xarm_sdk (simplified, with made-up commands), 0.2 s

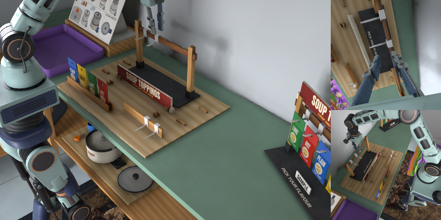R 638 2 295, 12 0 -99, 99 3 12, 31. Base. Camera -392 -1250 1050, 53 61 -59, 76 -65 0
arm.set_servo_cartesian([638.1, 1.6, 294.8, 173.2, 0.2, 91.5])
arm.set_gripper_position(188)
base.move(0.0, 0.0, 0.0)

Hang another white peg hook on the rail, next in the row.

arm.set_servo_cartesian([601.6, -37.8, 270.4, 173.7, 0.3, 91.5])
arm.set_gripper_position(219)
base.move(-0.1, 0.3, 0.0)
